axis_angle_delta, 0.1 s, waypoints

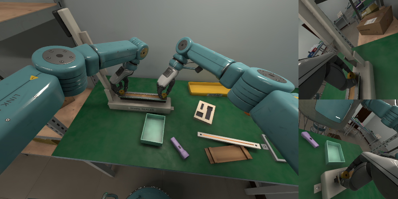R 549 -49 109, 0 0 -100, -59 81 -1, 12, tips 15 27 124, 15 65 125, 7 44 63. L 560 166 110, 0 0 -100, 59 -81 0, 12, tips 16 -28 124, 15 -65 125, 7 -44 63. Base. Camera 157 4 512, 66 3 -75, 5 -100 0

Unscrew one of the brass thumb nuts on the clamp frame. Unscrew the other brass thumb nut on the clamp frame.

right position: 0.1 0.0 0.0; rotation: 0.00 0.00 -1.00 10.0; gripper: 1.4; thumb: 0.1 -0.2 0.0; index: 0.0 0.1 0.0; middle: 0.0 0.0 0.0
left position: 0.0 0.0 0.0; rotation: 0.00 0.00 -1.00 10.0; gripper: 1.4; thumb: 0.0 0.2 0.0; index: 0.0 -0.1 0.0; middle: 0.0 0.0 0.0
base: 0.0 0.0 0.0
